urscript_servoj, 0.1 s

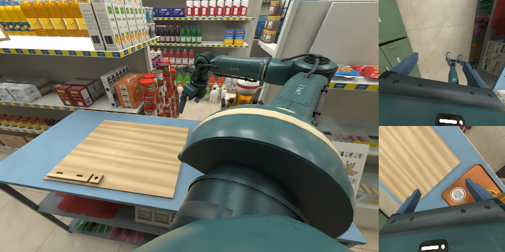R joints 68 111 -70 103 -85 67 6, 333 -594 1061, 34 -8 -94, -20 -98 1, 110. L joints -35 125 35 95 118 -83 24, 452 369 1133, 0 0 -100, 0 -100 0, 110. Torso joints 450. Base. Head -63 38. Camera 69 -77 1391, 36 -70 -62, -89 -46 0
servoj([1.1819, 1.9317, -1.2190, 1.8019, -1.4875, 1.1767, 0.1036]) # right
rq_move(0) # right
servoj([-0.6126, 2.1895, 0.6115, 1.6599, 2.0582, -1.4407, 0.4205]) # left
rq_move(0) # left
set_torso([0.450])
set_base([0.000, 0.000, 0.0000])
set_head([-1.0978, 0.6629])

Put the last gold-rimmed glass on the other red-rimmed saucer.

servoj([1.1821, 1.9270, -1.2110, 1.7981, -1.4879, 1.1827, 0.1041]) # right
set_base([0.000, 0.000, -0.0003])
set_head([-1.0957, 0.6629])
